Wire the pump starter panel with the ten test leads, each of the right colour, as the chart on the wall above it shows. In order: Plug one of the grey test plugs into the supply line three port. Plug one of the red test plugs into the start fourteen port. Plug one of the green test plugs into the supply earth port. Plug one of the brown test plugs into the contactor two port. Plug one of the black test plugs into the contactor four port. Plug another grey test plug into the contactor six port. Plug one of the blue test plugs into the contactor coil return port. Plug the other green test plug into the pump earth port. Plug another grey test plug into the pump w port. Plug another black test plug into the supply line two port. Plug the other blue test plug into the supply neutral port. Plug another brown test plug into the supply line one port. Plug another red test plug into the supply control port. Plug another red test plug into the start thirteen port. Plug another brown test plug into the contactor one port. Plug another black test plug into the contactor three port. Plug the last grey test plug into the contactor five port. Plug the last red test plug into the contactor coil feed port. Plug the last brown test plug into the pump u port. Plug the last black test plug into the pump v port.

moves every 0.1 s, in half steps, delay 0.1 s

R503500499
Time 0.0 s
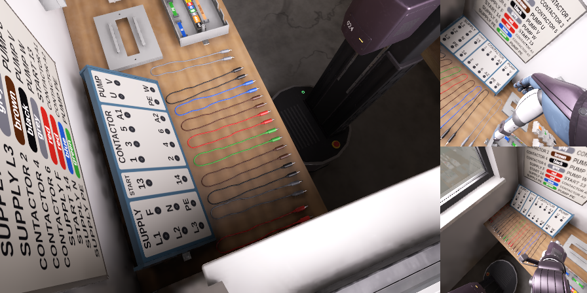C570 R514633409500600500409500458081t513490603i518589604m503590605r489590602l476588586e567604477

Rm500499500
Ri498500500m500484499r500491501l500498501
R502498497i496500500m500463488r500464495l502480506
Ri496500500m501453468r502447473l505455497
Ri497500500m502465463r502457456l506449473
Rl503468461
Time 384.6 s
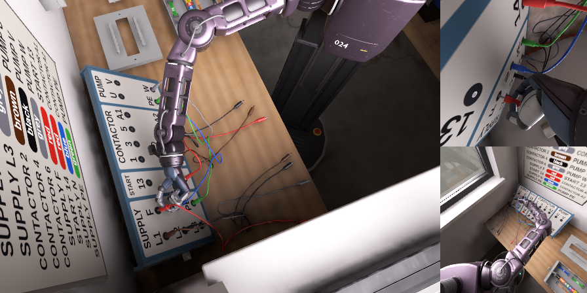C570 R476693276456499410573558463001t513531590i515550592m505538553r491536547l482536543e496648380

R501500503
hold
hold
hold
hold
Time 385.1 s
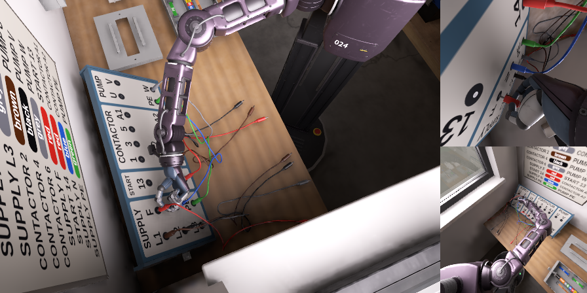C570 R475693276456499410573558463001t514530590i515549592m505538553r491536547l482536543e496648380

R497504501t505524481i507476477
R496506499t505525481
R491508499503502499500i507475477
R486508500504504498500
R482508498504504498500
R479510498504504498500
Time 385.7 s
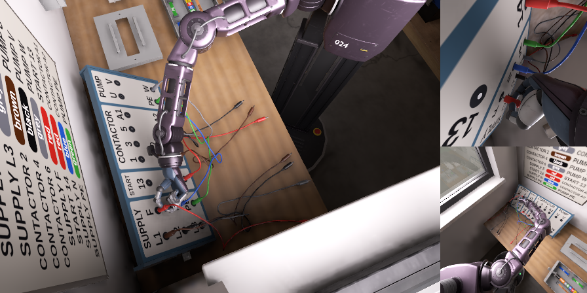C570 R474694276455500411573558463001t514531590i515550592m505538553r491536547l482536543e497648378

R475512498506504499500
R472516498
R468518498504504501500i506474478
R466520497
hold
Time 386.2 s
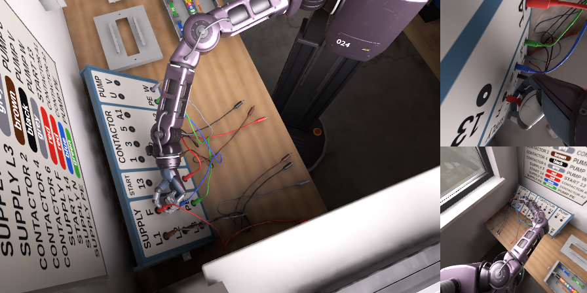C570 R473694275454503411574557464000t512533588i515552592m505538553r491536547l482536543e498648376

R477514499
R494506501499502502500
R508500503498500503500
R509498501
R506498502
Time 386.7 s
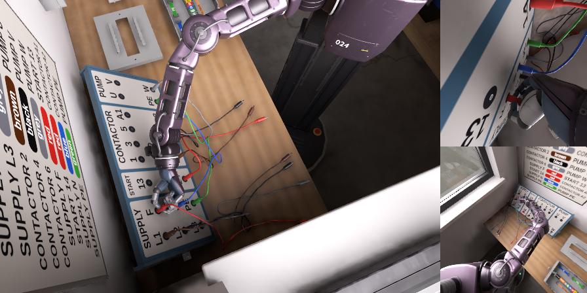C570 R472695275454502411573557463000t512533589i515552592m505538553r491536547l482536543e498648377

hold
hold
R505498503t506520485i506474481m500500501l500499500
R507498504t503510494i503484491m500499504r500499503l500500502
R508496503t502496501i500498498m500500505r500498507l501497504
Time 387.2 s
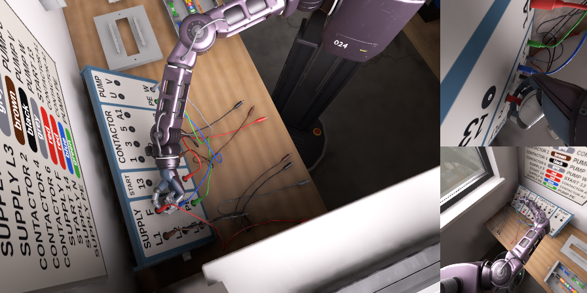C570 R472695275454501411573558463000t513532589i515551592m505538554r491536548l481535543e497648378

Rt501491502i499504500m500499507r500499505l501498506
R506494502t501491502i499505500m500498505
R505494503t501492501i500505500m500500504r500500502l500500503
R509494508t501498500i500502500m500500502
R518490517t500500499m500501502r500500502
